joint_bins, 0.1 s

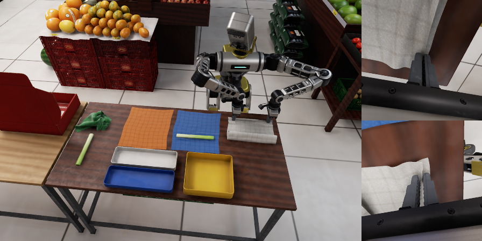R joints 108 11 -120 122 -88 59 21, 285 -22 15, -1 0 -100, -100 9 1, 8. L joints 94 59 -111 134 -101 76 -19, 304 202 14, 0 0 -100, -100 9 0, 2. Torso joints 340. Base. Camera 1411 -358 1159, -69 -1 -72, -1 100 0

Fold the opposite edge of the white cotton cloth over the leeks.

132 131 131 131 129 129 128 16 132 128 131 129 134 131 128 7 128 128 128 128
